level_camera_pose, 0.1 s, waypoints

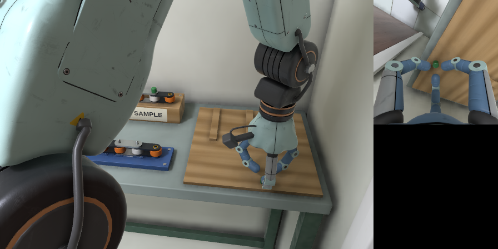R 152 449 465, 0 100 0, 15 0 99, 24, tips 0 -20 132, 18 10 133, -18 10 133. Base. Camera 1326, -1 57 82, 100 1 0
R538612366500600500515500599024t500500500i500500500m500500500 B500500500

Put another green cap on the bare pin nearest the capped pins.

R538615366500600500515500599024i499499500m501499500 B499500500
